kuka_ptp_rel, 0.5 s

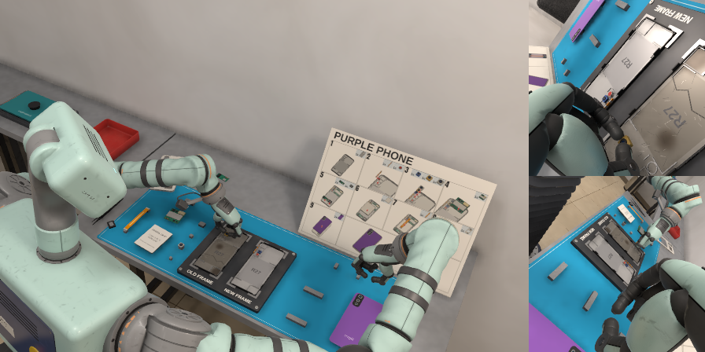R joints 54 60 -13 73 155 -140 -21, 509 -360 169, 0 0 -100, -13 99 0, 1, tips 15 29 91, 15 50 92, 6 36 62. L joints 57 34 -44 98 90 -86 6, 493 30 40, 5 8 -100, -22 97 6, 1, tips 15 -28 90, 16 -47 92, 6 -37 54. Torso joints 222. Base. Camera -193 -598 1053, 60 46 -66, 63 -77 4

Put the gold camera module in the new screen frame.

R: PTP_REL {A1 0.03, A2 0.05, A3 -0.02, A4 0.20, A5 0.03, A6 0.07, A7 0.14}
R: GRIP(1.4)
L: PTP_REL {A1 8.47, A2 -13.34, A3 -4.12, A4 -16.20, A5 -8.13, A6 1.20, A7 0.12}
L: GRIP(0.3)
